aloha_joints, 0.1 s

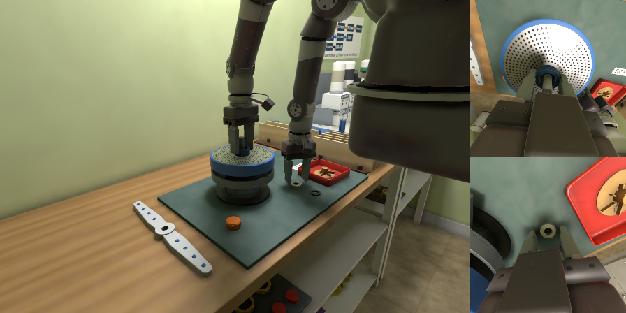R joints -7 53 41 79 1 7 36, 414 -146 902, 1 0 -100, -50 -86 -1, 48. L joints -22 52 26 63 0 39 22, 509 5 1022, 0 1 -100, -1 -100 -1, 47. Torso joints 917. Base. Camera -6 497 1266, 69 -62 -36, -68 -74 -3
[-0.392, 0.908, 0.454, 1.106, -0.008, 0.676, 0.391, 0.50, -0.122, 0.926, 0.707, 1.379, 0.016, 0.119, 0.636, 0.51, 0.917, 0.000, 0.000, 0.000]

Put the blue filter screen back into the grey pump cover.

[-0.393, 0.925, 0.454, 1.096, -0.009, 0.670, 0.392, 0.40, -0.122, 0.926, 0.707, 1.379, 0.016, 0.119, 0.636, 0.51, 0.917, 0.000, 0.000, 0.000]
